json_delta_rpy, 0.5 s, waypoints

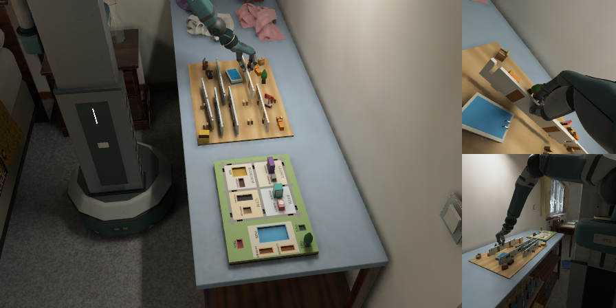R -57 -659 88, -16 -5 -99, 1 -100 5, 0, tips 15 39 124, 25 54 126, 7 55 126. Base. Camera -1625 -390 1214, 69 -9 -72, -12 -99 0

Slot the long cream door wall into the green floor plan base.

{"arm": {"position": {"x": 16.6, "y": 43.5, "z": 63.3}, "rotation": {"roll": -0.1, "pitch": 0.0, "yaw": 0.5}, "thumb": {"thumb_x": 2.1, "thumb_y": 20.6, "thumb_z": -7.7}, "index": {"index_x": -2.9, "index_y": -10.5, "index_z": -4.1}, "middle": {"middle_x": -1.2, "middle_y": -10.1, "middle_z": -4.9}}, "base": {"forward": 0.1, "left": 0.0, "turn_left": 0.0}}
